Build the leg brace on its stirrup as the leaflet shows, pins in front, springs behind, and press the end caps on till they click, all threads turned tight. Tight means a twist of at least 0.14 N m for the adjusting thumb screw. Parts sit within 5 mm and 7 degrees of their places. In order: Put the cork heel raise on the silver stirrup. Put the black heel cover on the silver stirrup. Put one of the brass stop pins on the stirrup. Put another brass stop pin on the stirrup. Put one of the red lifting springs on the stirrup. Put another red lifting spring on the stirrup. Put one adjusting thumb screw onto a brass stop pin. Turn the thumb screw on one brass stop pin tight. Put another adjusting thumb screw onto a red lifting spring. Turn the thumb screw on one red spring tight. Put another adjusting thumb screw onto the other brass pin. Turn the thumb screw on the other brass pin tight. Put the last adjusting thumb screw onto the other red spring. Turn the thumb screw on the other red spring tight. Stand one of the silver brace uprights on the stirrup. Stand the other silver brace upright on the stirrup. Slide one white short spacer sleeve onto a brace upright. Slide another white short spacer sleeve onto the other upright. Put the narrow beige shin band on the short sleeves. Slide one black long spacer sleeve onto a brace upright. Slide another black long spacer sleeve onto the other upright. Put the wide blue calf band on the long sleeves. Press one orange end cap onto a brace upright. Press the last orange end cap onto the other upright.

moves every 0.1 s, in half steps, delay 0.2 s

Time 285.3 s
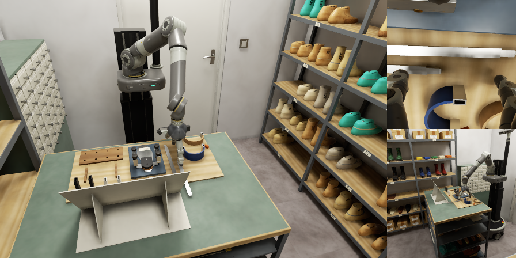C533 R487702505500600500473500596152t500409677i530625656m500589678r470622659e478564575

R492470483500492500500
R493466474500488500500t500509499m500489500
R493462469500482500500t500508499m500489499
R491462467500478500500t500507500m500489500
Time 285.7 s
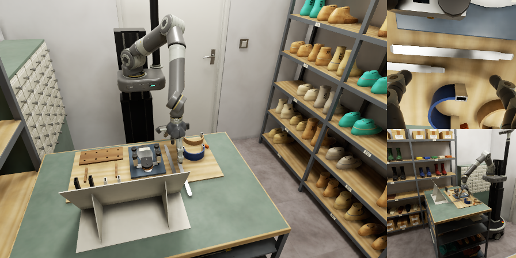C533 R485697501500600500467500594133t500420676i530625656m500576678r470622659e476562575

R493464469500472500500t500507500m500489500
R497466467500466500500t500507500m500488500
R500468467500464500500t500507500m500488500
R501472469500462500500t500508499m500488500
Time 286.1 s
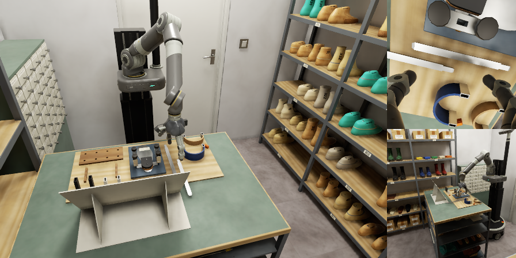C533 R484688494500600500447500585111t500428677i530625656m500563678r470622659e471560572

R501476469500462500500t500508499m500488500
R503478470500462500500t500509499m500488495
R502482473500462500500t500509500m500488490
R504484475500460500500t500510500m500487483
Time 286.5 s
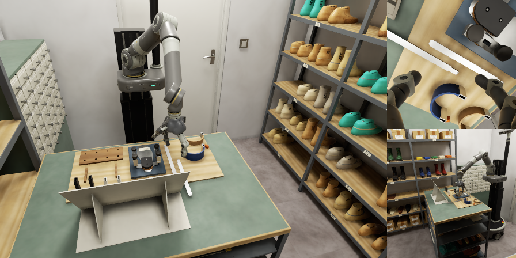C533 R484683487500600500425500566087t500437676i530625656m500548677r470622659e467560568

R505486473500462500500t500510500m500489486
R510486472500462500500t500510500m500489492
R511490471500462500500t500512492m500490497
R511494471500462500500t500512488m500494499
